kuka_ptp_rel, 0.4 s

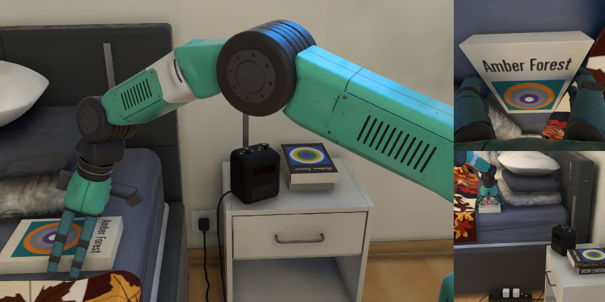R joints 32 65 55 15 44 -131, 693 -347 137, 34 0 -94, 1 100 0, 126, tips 18 -80 144, 18 80 144, -18 78 145, -18 -78 144. Torso joints 470. Camera 440 347 638, -3 -90 -43, -100 4 -1

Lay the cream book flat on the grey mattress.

PTP_REL {A1 0.00, A2 -0.79, A3 0.00, A4 -0.20, A5 0.74, A6 0.29}
SET_index({index_x 0.0, index_y -3.5, index_z 1.0})
